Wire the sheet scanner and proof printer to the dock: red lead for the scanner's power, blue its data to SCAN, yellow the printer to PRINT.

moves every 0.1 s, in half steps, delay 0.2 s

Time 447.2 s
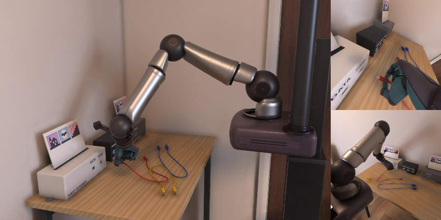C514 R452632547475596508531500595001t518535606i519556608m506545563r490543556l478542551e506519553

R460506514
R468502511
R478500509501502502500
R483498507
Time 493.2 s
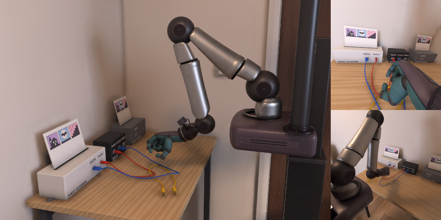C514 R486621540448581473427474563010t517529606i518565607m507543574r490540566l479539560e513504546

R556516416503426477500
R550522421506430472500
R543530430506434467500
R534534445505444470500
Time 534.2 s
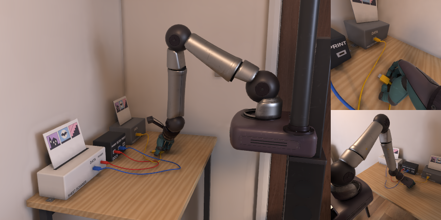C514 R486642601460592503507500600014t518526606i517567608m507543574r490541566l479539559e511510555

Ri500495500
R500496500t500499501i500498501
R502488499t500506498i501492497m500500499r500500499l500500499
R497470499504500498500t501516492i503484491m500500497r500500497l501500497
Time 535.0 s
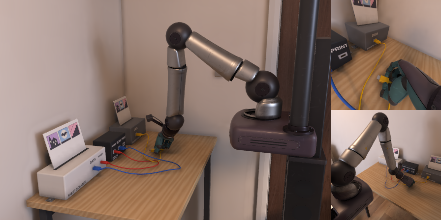C514 R485639601461592504507499600005t517532606i521560608m507543571r490540564l479539557e512507552

R453470496527504482500t501513494i503487493m500500497r500500497l500500498e476530378
R446482496512510486500t501515492i502485490m500500497r500500497l500500498e483524418
R443492498496514491500t501511494i501488493m500500497l500501498
R444498500483518496500t501510495m500500497r500501497l500501498
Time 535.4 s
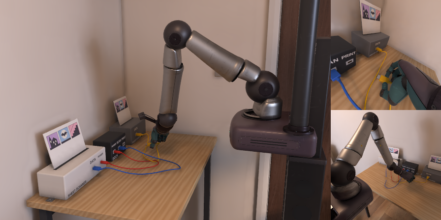C514 R480632601469594517506484599005t518532606i520560609m507543568r490540560l479540554e510507534

R444502501475522497500
R445506503474526495500t502510495m500501498l500501499
R442506507476528495500r499501499l500501499
R445510508480524493500t502512494i500486492m500501499
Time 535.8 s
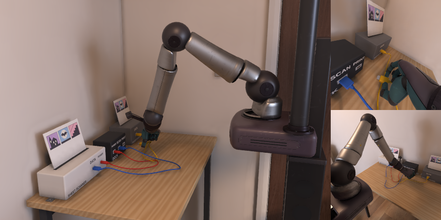C514 R471631600475595515514488598005t517532606i521560609m507543564r490541557l478541552e509508534

R450510510485518495500t502515492i501484490r499502499
R466508507t502517491i503482489
Ri504483489
Rt502512494i503487492m500501499r500501499
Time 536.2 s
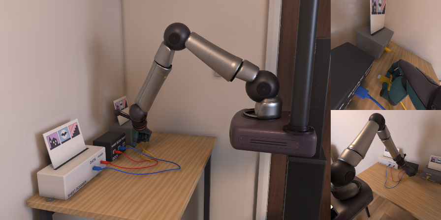C514 R462633601479598508528498596006t518532607i518561609m507545563r490542556l478542551e510509548

Rt501510495i502488493
hold
hold
hold
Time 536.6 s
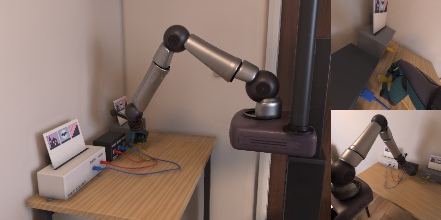C514 R460633602480598506529500596006t518532607i518561609m507546562r490544555l478542551e510510550

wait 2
R499498503501492508500
R498498505500482515500
R496498506501472523500e494494453
R496498506501468528500
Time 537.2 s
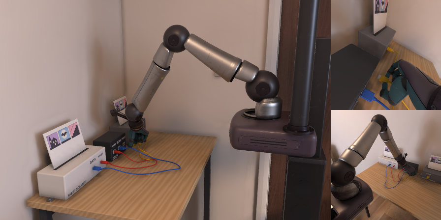C514 R459633602478597506528500596006t518532607i518560609m507546562r490544555l478542551e510510550

R494498502499472524500
R496498502496480517500
R494496502498488510500
R492498506
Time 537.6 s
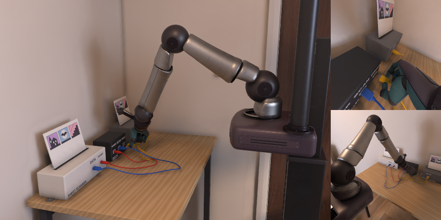C514 R458633603464593502512503599006t518532607i518560609m507546562r490544555l478542551e508510541

R489498505
R489498505
R496500506
R499500507500502500500
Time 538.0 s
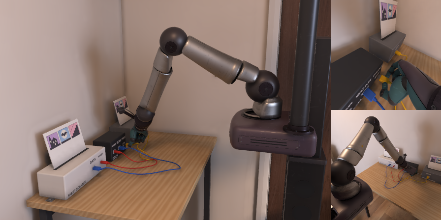C514 R456633603461592500508504600006t518532607i518560609m507546562r490544555l478542551e507512536

R498500505498510501500
R494498502496518502500
R493498499493522503500
R492498497492520501500t501511494i503487492m500499501r500500501
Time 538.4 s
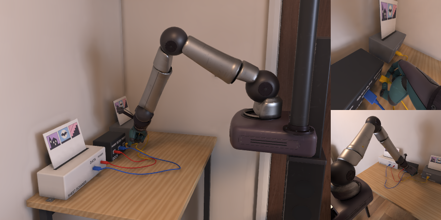C514 R455633604461592500510504599006t518532607i518560609m507546562r490544555l478542551e507512539

R492498497492516501500t501514493i503485491
R493498499494510500500t502516491i504483489
R495498498494506502500t502518490i502482488
Rt504521488i502479486
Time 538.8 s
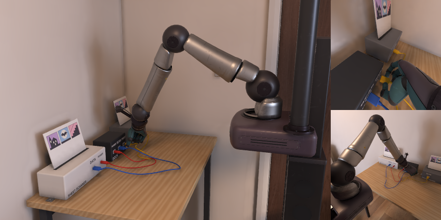C514 R454633604461592501521508597005t516533606i521560609m507545563r490543556l478542551e509510546

Rt505522487i505477484
Rt505522487
hold
hold
R497498497500504500500
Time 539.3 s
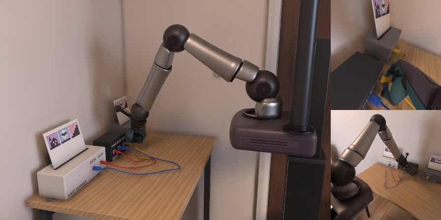C514 R454633604460592500523510597005t515533606i518561609m507545563r490544556l478542551e510510548

R495498493498510501500
R493498494496516502500
R490498496493522503500
R486498497493524505500
R482496499495522504500
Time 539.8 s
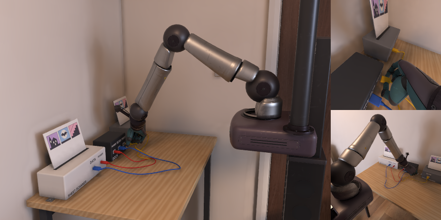C514 R454633603460592502527510596004t515533606i518561609m507545563r490544556l478542551e510510549

R478496500497516503500
R478494500498510501500
R479494502
R481494501499502503500
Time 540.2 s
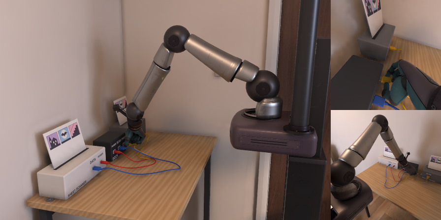C514 R453633603459591504539513591004t513534605i518561609m507545563r490544556l478542551e510511552

hold
hold
hold
R486494502
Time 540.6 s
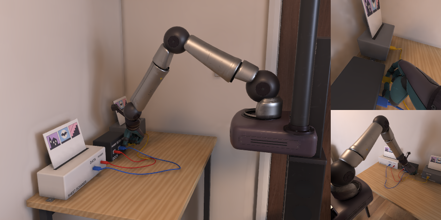C514 R452633603459591505541514590004t513534605i518561609m507545563r490544556l478542551e510512553

R484494502500500500500
hold
hold
R484494502
hold
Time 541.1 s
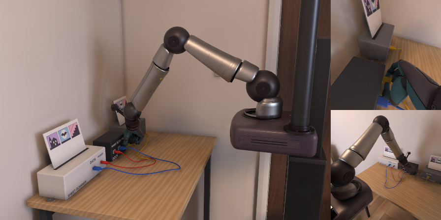C514 R451633603460591505542514590004t513534605i518561609m507545563r490544556l478542551e510512553

hold
R490496502501490502500e500498494
R499496503501480502500e502492490
R505498502501474502500
R512498502500472500500
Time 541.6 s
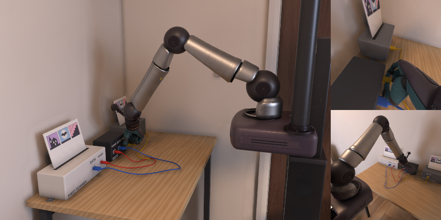C514 R451633603459591504540514590004t513534605i518561609m507545563r490544556l478542551e510512553

R512498502500478500500
hold
hold
hold
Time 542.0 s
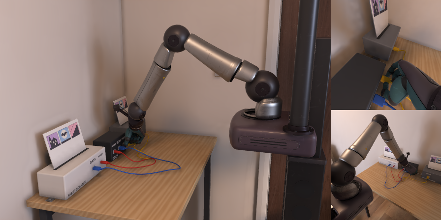C514 R452633603459591499528514595004t516534606i518560609m507545563r490544556l478542551e510510551

hold
R503500503488500503500
R503502503477500507500t503516491i504483489m500500502r500499501l500499501
R507504501471500508500t501505498i501495496m500499506r500498505l501498505
R513500499473500509500t501497501i500504499m500497508r500497508l500499505
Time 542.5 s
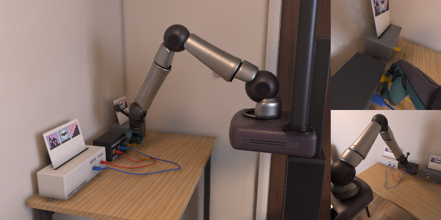C514 R452633603459591498526514595004t517534606i518560609m507545563r490544556l478542551e511510552

R524480495481500506500t501496501i499505500m500499509r500499504l501498507
R537454489491502504500t500496500i499505501r500500502
R557420481506504500500t500498499r500500502e536426451
R577402471520508496500t500500499i500501500r500499503e533414397
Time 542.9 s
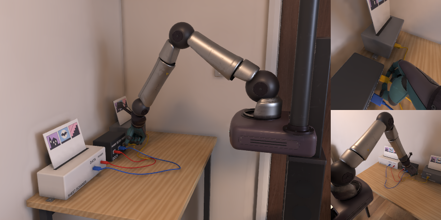C514 R453633603455588485526529592008t518530608i518563607m507542571r490541563l478540557e516507562

R594402461532510493500i500499500r500500502e529418360
R607410456536510494500r500500501
R615424455533504497500r500500501
R620434455528500499500
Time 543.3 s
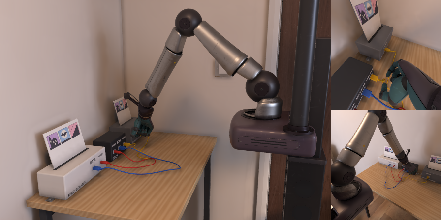C514 R464620599456589493529522593011t518528607i517566608m507543574r490540565l479539559e521495551

R618446456520496501500
R611456459514496503500
R592466466512498504500
R570474475510500502500
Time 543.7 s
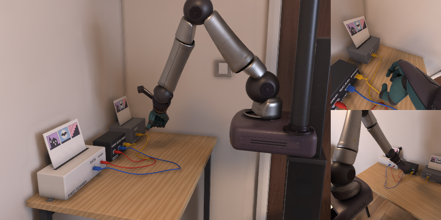C514 R482609592457590508530506595010t518529606i517565608m507543574r490540566l479539559e528486530

R543484484
R523492493503500501500
R510498498
hold
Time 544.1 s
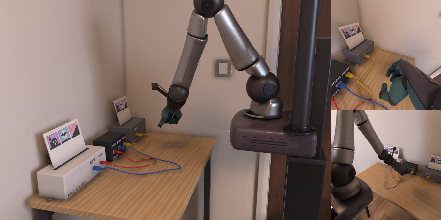C514 R494604588456589513529501596010t518529606i517565608m507543574r490540566l479539559e535481524

hold
hold
Rt499490501i499511500
Rt498488502
Rt498491501
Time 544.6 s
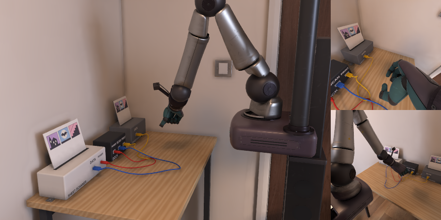C514 R495604587455589513529500596010t518529606i517565608m507543574r490540566l479539559e536480524

Rt499497499
hold
hold
hold
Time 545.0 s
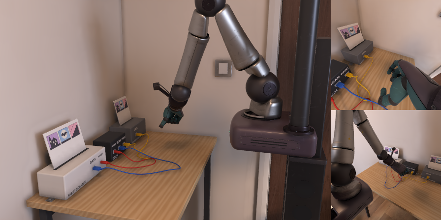C514 R495604587455589513529500596027t516518608i516576608m507543574r490540566l479539559e536480524

Rt500499500
hold
hold
hold
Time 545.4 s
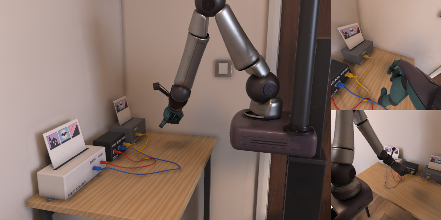C514 R495604587455589513529500596027t516518607i516576608m507543574r490540566l479539559e536480524

hold
hold
hold
hold
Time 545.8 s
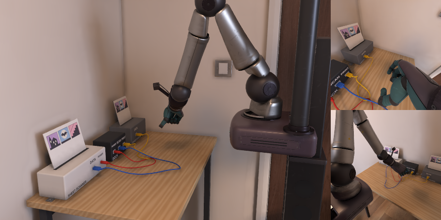C514 R495604587455589513529500596027t516517607i516576608m507543574r490540566l479539559e536480524

done
